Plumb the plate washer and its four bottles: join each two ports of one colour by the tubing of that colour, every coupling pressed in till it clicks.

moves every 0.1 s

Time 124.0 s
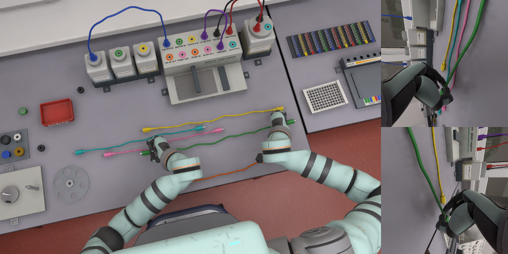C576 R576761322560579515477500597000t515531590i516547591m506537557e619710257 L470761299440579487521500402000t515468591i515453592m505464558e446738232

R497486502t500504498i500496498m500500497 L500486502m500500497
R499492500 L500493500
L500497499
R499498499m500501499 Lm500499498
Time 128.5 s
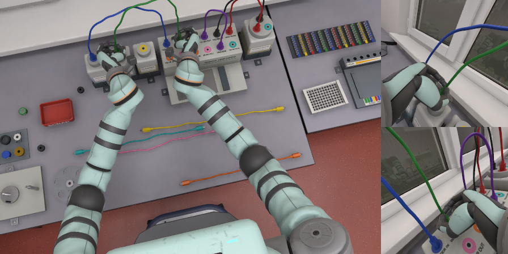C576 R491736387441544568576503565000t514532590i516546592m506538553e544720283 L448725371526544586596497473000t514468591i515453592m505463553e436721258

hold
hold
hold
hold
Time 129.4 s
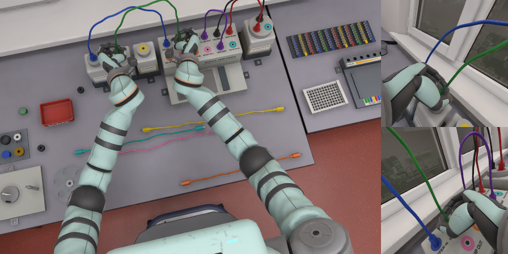C576 R491737386441544568576503565000t514532590i516546592m506538553e544721282 L448726370526544586596497473000t514468591i515453592m505463553e436722257

R500503499 L499503498
R501503498 L498502498
R501504498 L498502498t501494497i501506496
R501505499 L499503498t501493497i501507496
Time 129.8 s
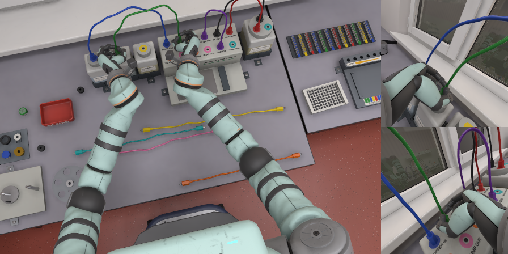C576 R491738386441544568576502565000t514531590i516547592m506538553e544721282 L448727370526543586596497473000t515468591i516453592m505463553e436722257

R501506500t501505498 L500506499t501492496i502508495
R500507500t501506497i501494497 L500508500t501491496i502509495
R500506501499500500500t500507497 Lt501491495i502510494
Rt500508497i501492496 Lt500490495
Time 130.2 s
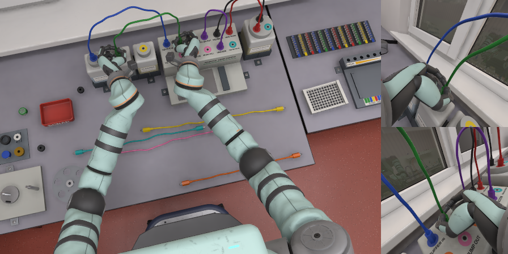C576 R492740385441544568576502565000t516532590i516547592m506538553e544720282 L448729369526543587596497473000t516468590i517453592m505463553e436722256

Rt500508496i501492495
Rt500509496i501491495 L500505501
hold
hold
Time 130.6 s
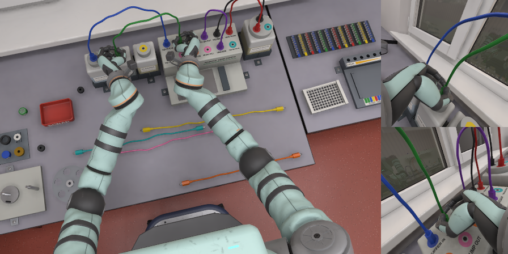C576 R492740386441544568576503565000t516532590i515547591m506538553e544720282 L448729369526543587596497473000t515468590i516453592m505463553e436722257

hold
hold
R499504500 L500508502
R498504500 L501511503
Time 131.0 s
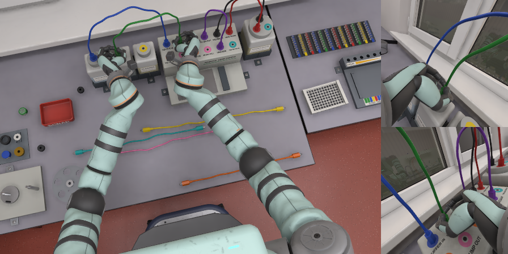C576 R492740386441544568576503565000t516532590i516547591m506538553e544720283 L448729370526543587596497473000t515468590i516454591m505463553e436722257

L501514502
L500516501
R499507501
R499511501
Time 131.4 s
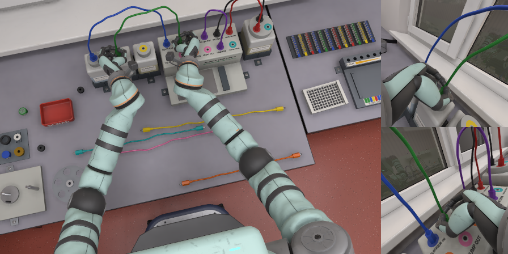C576 R491740386441543568576502565000t516532590i516547591m506538553e543720283 L448730370526543587596498473000t516468590i516454591m505463553e436722257

R499514501 L500505500
R499516501 L500500500e498500500
L500499500
L500499500
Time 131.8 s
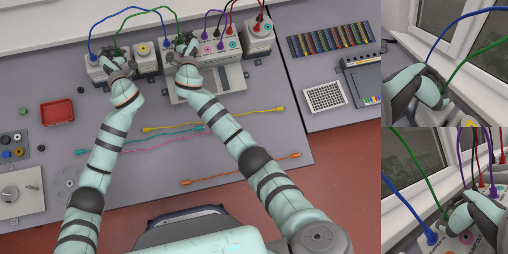C576 R491742386441543568576502565000t516532589i516547590m506538553e543719283 L448730370526544586596497473000t515468590i516453592m505463553e435721257

R500505498
R500499498
R500498498
R500498498
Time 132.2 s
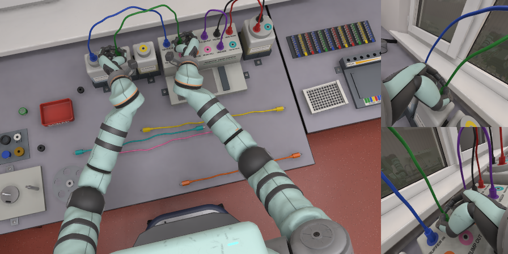C576 R491741386441544567576503565000t516532590i516547592m506538553e543720282 L448730370526544586596497473000t515468590i516454592m505463553e435722257

hold
hold
Rt500507496i501492495 Lt501492496i502508495m500500501
Rt500502498i501497497m500499504 Lt500497498i500503497m500501504
R500499499t500497500i500503499m499501506 L500499499t499503500i499497500m500499506
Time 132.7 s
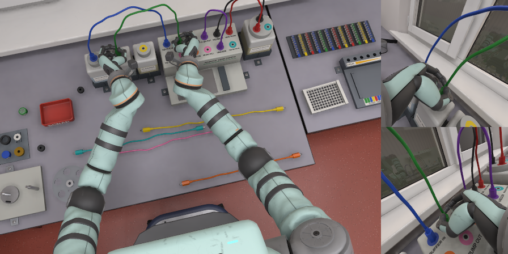C576 R491741386441544567576503565000t515532590i515547592m506537554e543720282 L448730370526544586596497473000t515468590i517454592m505463554e435722257

Rt500495501i500505500m499499508 Lt499505501i498494500m500501508
Rt499494501i499505500m500499506 L500499500t500505501i499494500
Lt500504501i499496500
Rt500498500m500500502 Lt500502500i499499500
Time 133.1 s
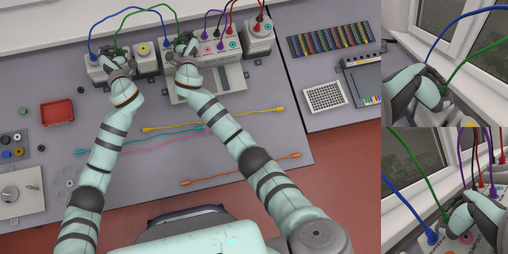C576 R491741386441544567576503565005t514527590i515552591m505536562e543720282 L448730371526544586596497473005t515473591i515447591m505464562e435722257

hold
R501497498t500501500i500499500 L500498498i500501500
L500497497t500499500
R504496496 L499495495
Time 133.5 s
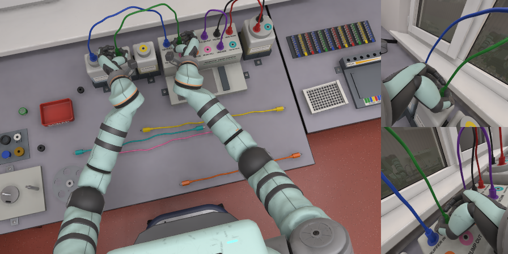C576 R491741386441544567576503565005t514527590i515552591m505536563e544721282 L448729370526544586596497473005t514474590i515448591m505464562e435722257

R507494491 L497494490
R511492485e514511491 L496492482
R517489479500499498500 L494489475499501501500
R521490475498497494500 L495492471496503505500
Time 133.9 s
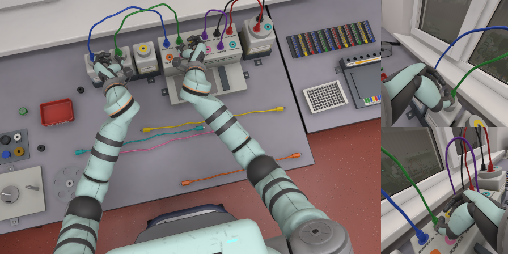C576 R496738380441545567576502565005t514527590i515552591m505536563e550726277 L446726363526545586596497472004t515473590i515448591m505464562e433726251

R522493473496495489500e528511489 L499498471492506509500e488508485
R521497473494493484500e532506495 L504506474488509513500e487504490
R521501475492491479500e526504495 L508512478484511517500e489501495
R522502478491489477500 L510515481482512519500
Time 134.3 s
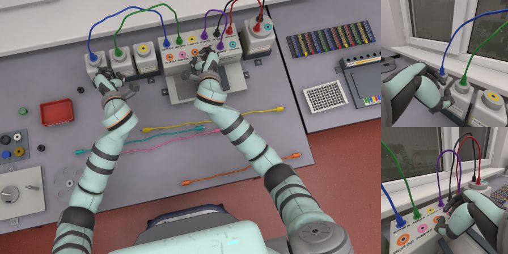C576 R507738367449566555566489574005t514527590i515552591m505536563e562730273 L448731350525567570590511458004t515473590i515448591m505464562e428729246

R524501481491489476500 L510514483482512519500
R527501482491489476500 L511514484482513518500
R530502482491489476500 L512513484482513518500
R533503483491490476500 L512512484482512519500e501496507
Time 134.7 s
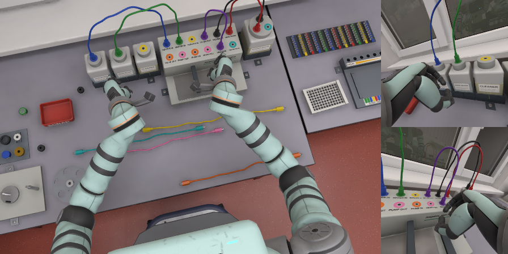C576 R520740359470587538547479586005t514527590i515552591m505536563e572730272 L452738343514588545575520437004t515473590i515448591m505464562e428728246

R536504485491490476500 L514512484482512519500e503495509
R538505485491490476500 L514511484482513518500
R539507484491490476500e529491499 L514511484482513518500e505494510
R538509483491490476500e529490498 L514511483483512518500e504492512
